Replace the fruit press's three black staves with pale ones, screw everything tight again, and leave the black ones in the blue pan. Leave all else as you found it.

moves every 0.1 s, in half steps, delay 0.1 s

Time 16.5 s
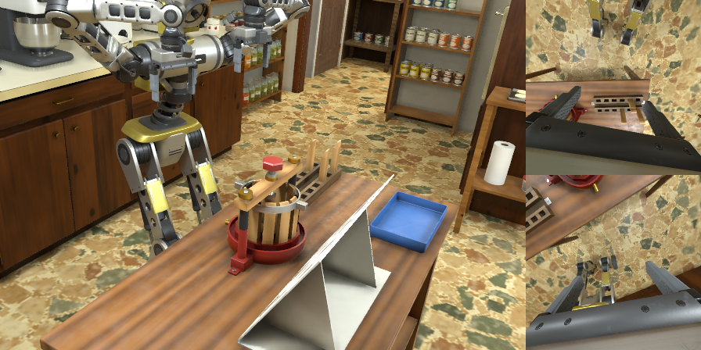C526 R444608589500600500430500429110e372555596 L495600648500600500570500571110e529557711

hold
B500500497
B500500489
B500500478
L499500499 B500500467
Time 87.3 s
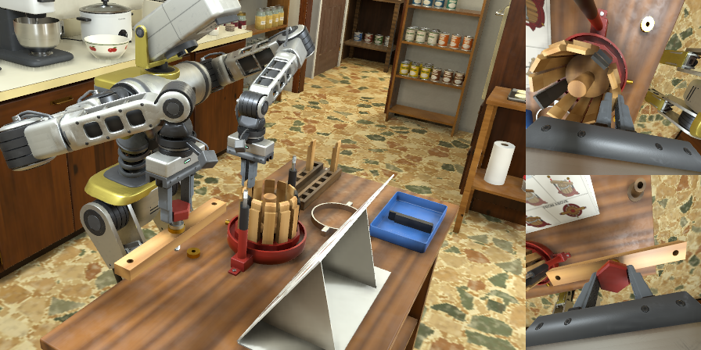C526 R466623456500600500450500413048e399593461 L498651546500600500413500550008e526570607

L500516500
L500512500
L500508500
hold
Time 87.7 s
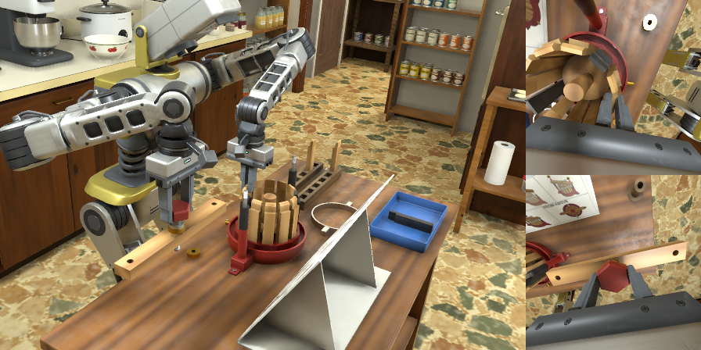C526 R466623457500600500450500413048e399593461 L498654546500600500413500550008e526571606

hold
L500502500500500500520
L500500500
L500488500
L500470500
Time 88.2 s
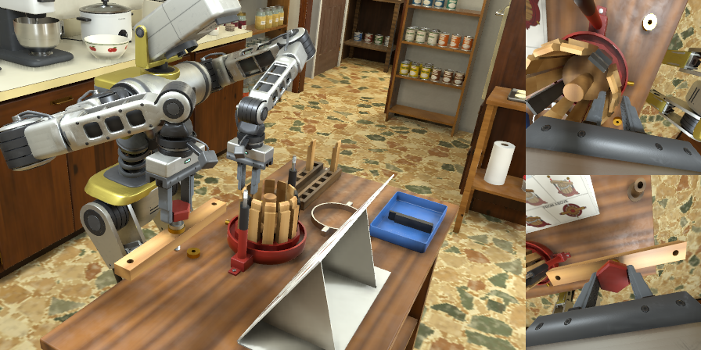C526 R466623456500600500450500413048e399593461 L498654545500600500413500550028e526572606

L500454500500498500500e490474512
L501446497500490500500
L501446484500462500500
L503456467500432500503
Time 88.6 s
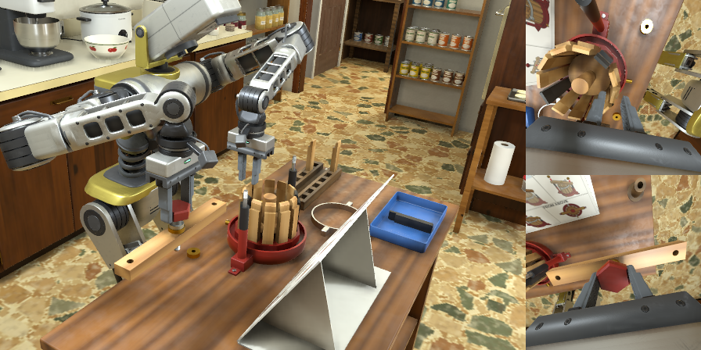C526 R466623456500600500450500413048e399593461 L498646545500600500412500547028e525567608

L502476447500412500500
L499498437500402500500
L498520445500404500500e462492443
L499536458500416500500
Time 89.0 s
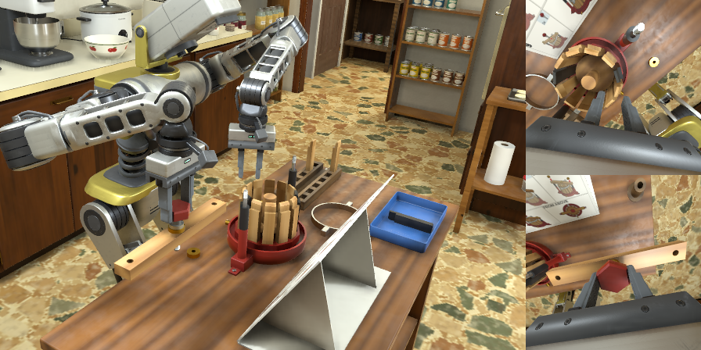C526 R466623456500600500450500413048e399593461 L499641533500600500402500480031e516563598

L499546476499448498500
L500548491499480498500
L500538500500496500500
L501526502
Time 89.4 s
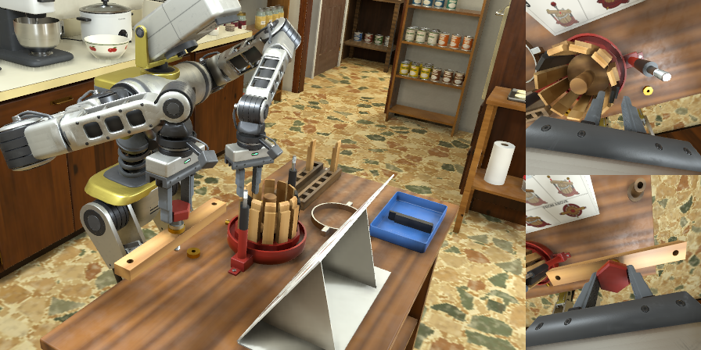C526 R466623456500600500450500413048e399593461 L498649529500600500413500450031e514565593

hold
L498504501
hold
hold
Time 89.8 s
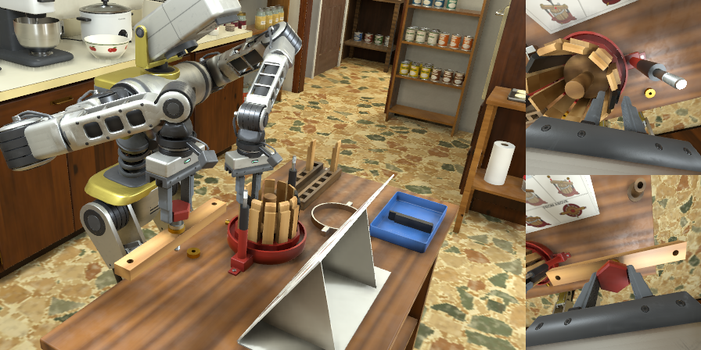C526 R466623456500600500450500413048e399593461 L498653529500600501413500450031e515566592

L500502500500500500489
L498506501500500500469
hold
hold
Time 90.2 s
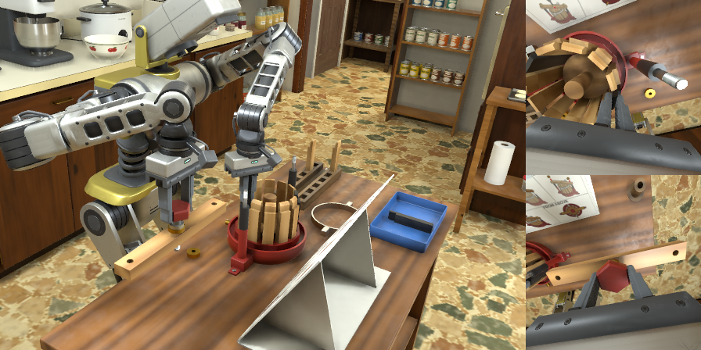C526 R466623456500600500450500413048e399593461 L498653529500600500413500450008e515567592

hold
L501500502
L501488502
L500468500
L500432500
L498402501
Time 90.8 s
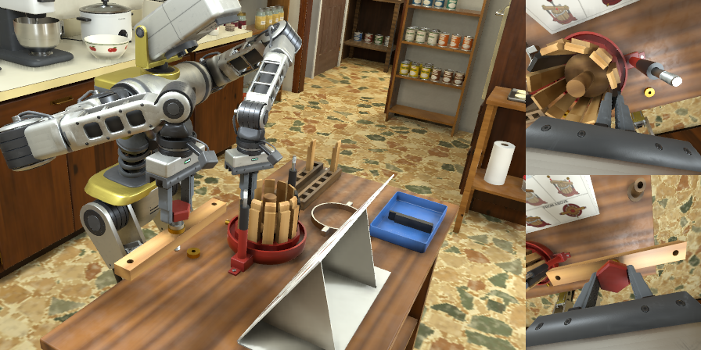C526 R466623456500600500450500413048e399593461 L498650529500600500413500450008e515565593

L500382500
L500376500
L503382501
L509396504
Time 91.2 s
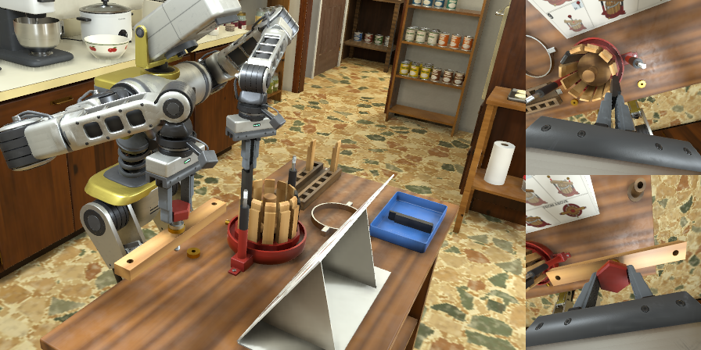C526 R466623456500600500450500413048e399593461 L498627529500600500413500450008e512557598

L533426512496498497500e494476528
L562456520494494497500e509486540
L594488530490490494500e528500553
L616510537486486489500e538508564
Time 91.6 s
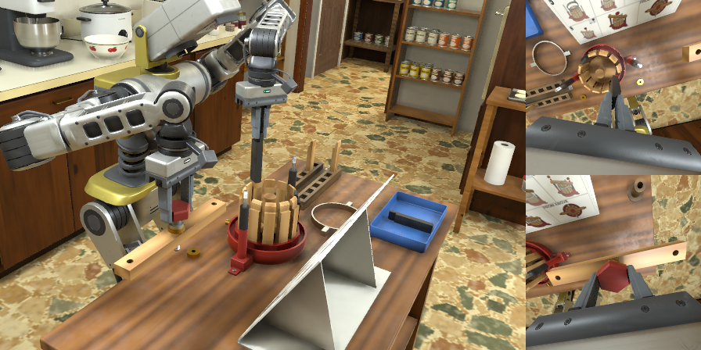C526 R466623456500600500450500413048e399593461 L508609532502600497415500447008e513553608

L624526540483484489500e539514567
L626532539482484487500
L625534537484484486500
L623534538484482486500
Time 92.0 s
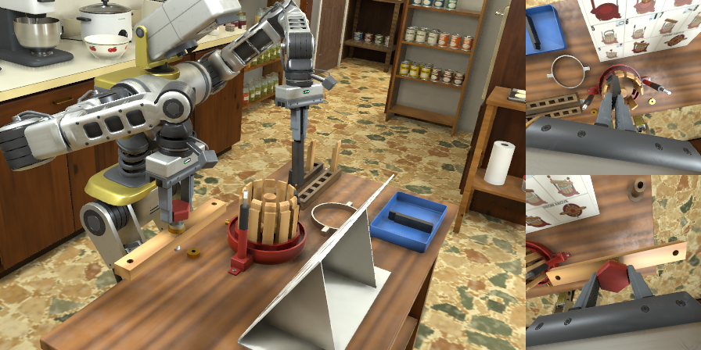C526 R466623456500600500450500413048e399593461 L531614539510599487421500439008e519555618

L623532538484482486500
L624530540485484485500
L626528539485484483500
L626528539485484483500
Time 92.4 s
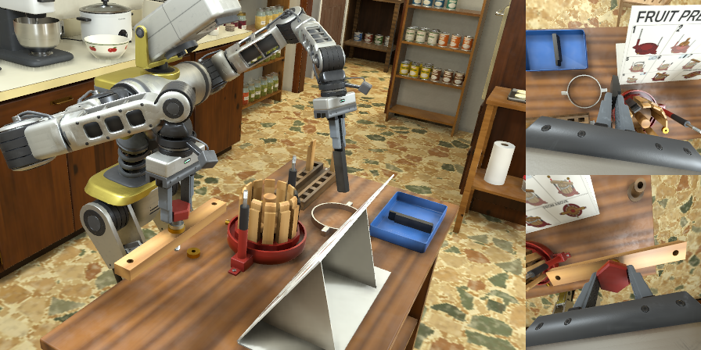C526 R466623456500600500450500413048e399593461 L561622548524594477430500429008e527564631

L627526540486482482500
L626526539486482482500
L623536538486484482500e525550514
L616550537486484482500
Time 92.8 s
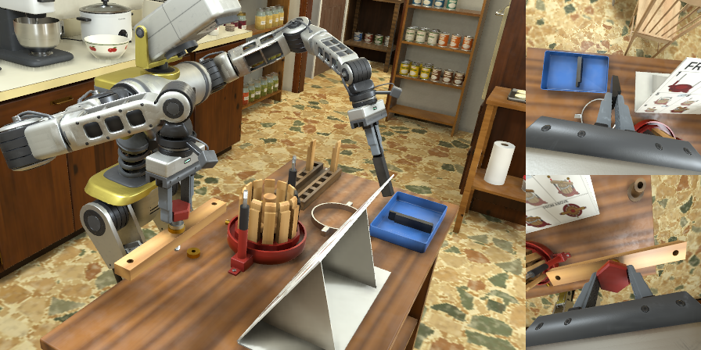C526 R466623456500600500450500413048e399593461 L588628557538588471440500420008e532573635

L600572532489484483500
L580590524490486485500e523568497
L548604514493492490500
L522606507
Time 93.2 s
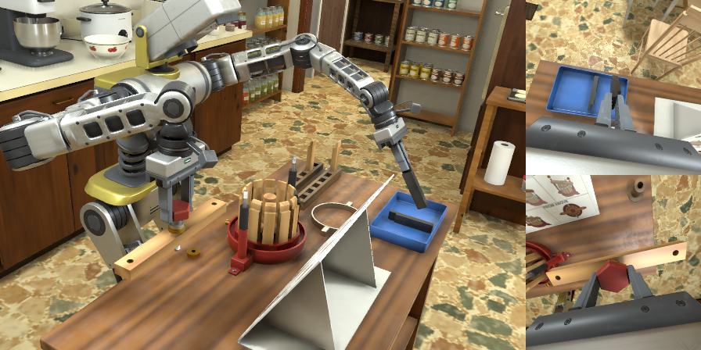C526 R466623456500600500450500413048e399593461 L608645563551581470448500414008e536586635

L504582500499498498500e511552494
L499552498
L500524500
hold
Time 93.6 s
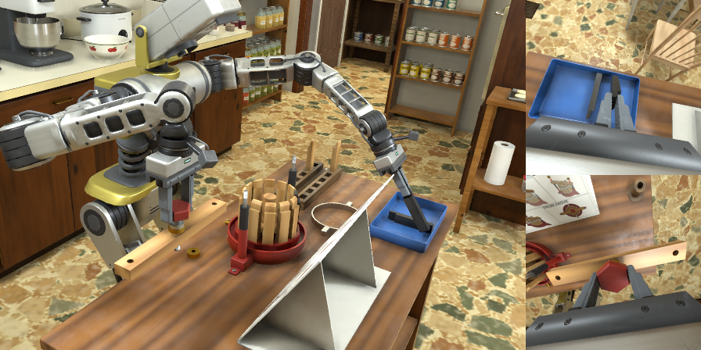C526 R466623456500600500450500413048e399593461 L610660564552580470449500414008e538594634

hold
hold
hold
L500508500
L499516503
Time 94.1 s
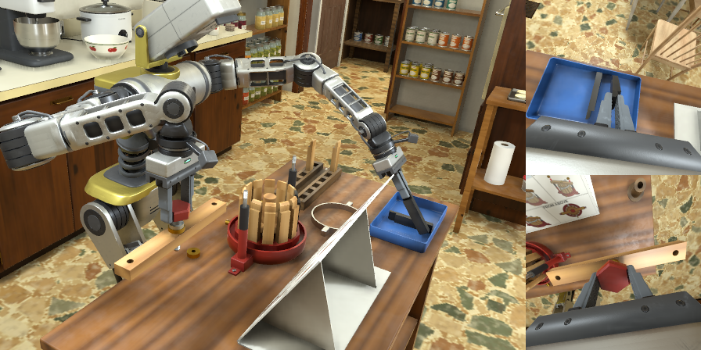C526 R466623456500600500450500413048e399593461 L610661564552580469449500414008e538594634

L491522509502500504500
L483524515504500507500
L476528519506500511500
L469542523510500515500
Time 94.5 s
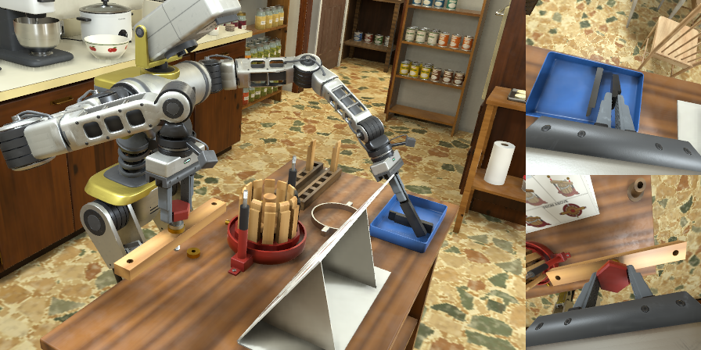C526 R466623456500600500450500413048e399593461 L608664565550581470449499414008e538595635

L470550520512500519500
L475558517513500520500
L481560512513500520500
L488558508512500519500
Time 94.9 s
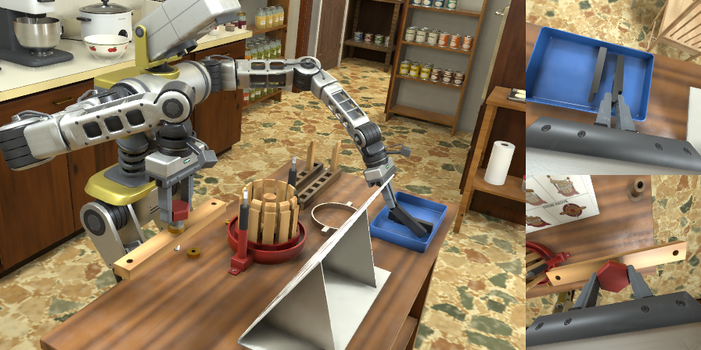C526 R466623456500600500450500413048e399593461 L602673569541588475449499414009e538598635

L493552504511500517500
L496546502510500515500
L500536500508500512500
L500526500505500509500
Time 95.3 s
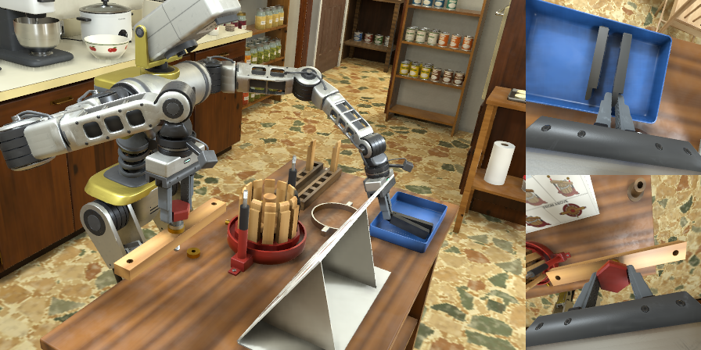C526 R466623456500600500450500413048e399593461 L602683569532593481449500414008e538605628

hold
hold
L498506501
hold
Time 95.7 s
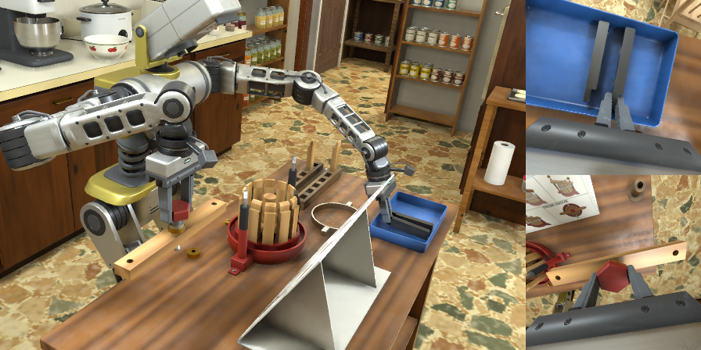C526 R466623456500600500450500413048e399593461 L602685569531593482449500414008e538606627

L498504501502500504518
hold
L500496500
L500482500
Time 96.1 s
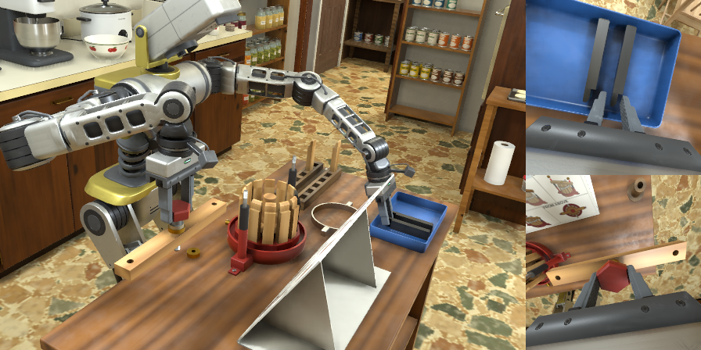C526 R466623456500600500450500413048e399593461 L602685569530594482449500414026e538607627

L498464501
L497434504501504502500
L492410511501510502500
L475400531505528504500
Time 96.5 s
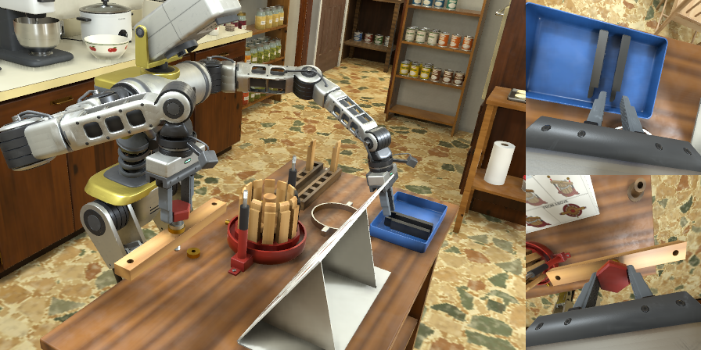C526 R466623456500600500450500413048e399593461 L601675570529594482447500415026e539602629

L457406556506546508503
L440424580510558511500e482458597
L428444596512566510500e475468603
L421460604514568509500
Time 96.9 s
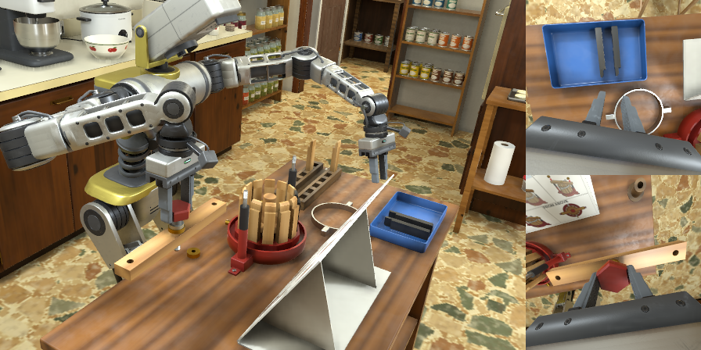C526 R466623456500600500450500413048e399593461 L591656583517596480422501438029e536592645

L421468608514566509500
L423474612515566508500
L422478615516568505500
L422480615515568503500
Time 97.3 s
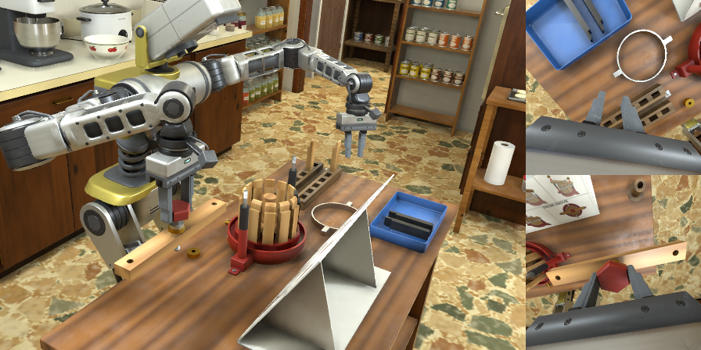C526 R466623456500600500450500413048e399593461 L575649606504599485402501482029e528590667

L425484615516566501500
L427490616515566499500
L429496615515564499500
L439512599512550498500
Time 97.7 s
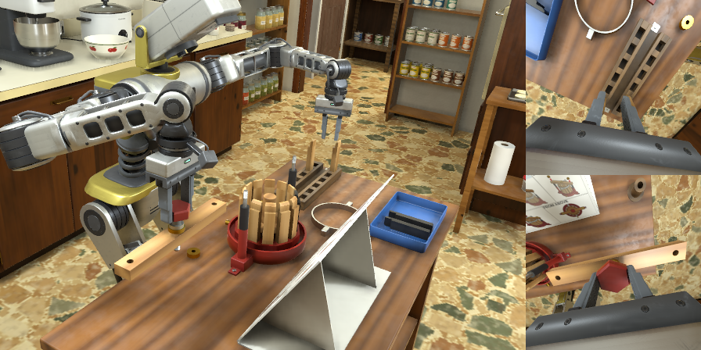C526 R466623456500600500450500413048e399593461 L559646630500600495405501531029e515595686

L454530576508532498500
L473546543504516500500
L490554519
L498546505
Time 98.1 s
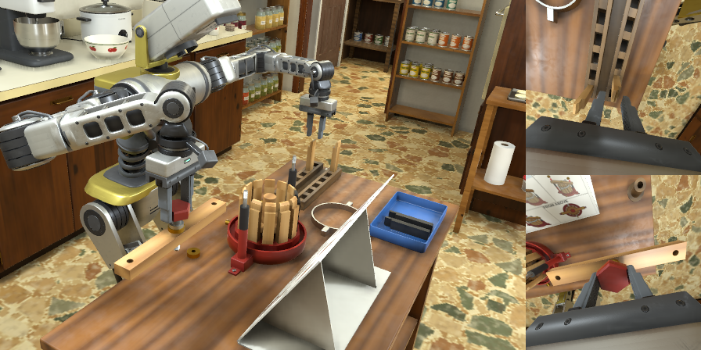C526 R466623456500600500450500413048e399593461 L550655643500600500413501550029e501605696

L500530500
L500516500
hold
hold
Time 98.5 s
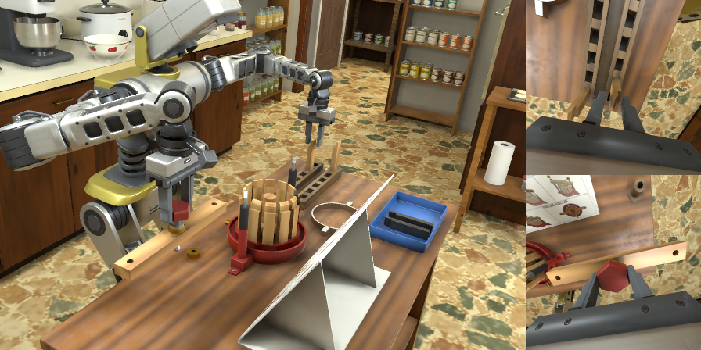C526 R466623456500600500450500413048e399593461 L550659643500600500413500550029e501605696

hold
L500502500500500500491
L498506501500500500471
hold
hold
